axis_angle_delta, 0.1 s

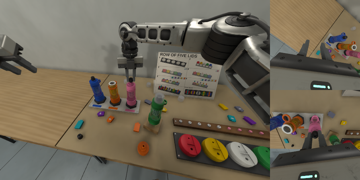R 523 -24 1009, 0 0 -100, 0 -100 0, 21. L 459 365 1112, 49 9 -87, 18 -98 0, 39. Base. Head -5 40. Camera 125 -8 1267, 76 -7 -64, -9 -100 0

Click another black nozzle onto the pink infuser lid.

right position: 0.0 0.0 -1.1; gripper: 0.1
left position: 0.0 0.0 0.0
base: 0.0 0.0 0.0
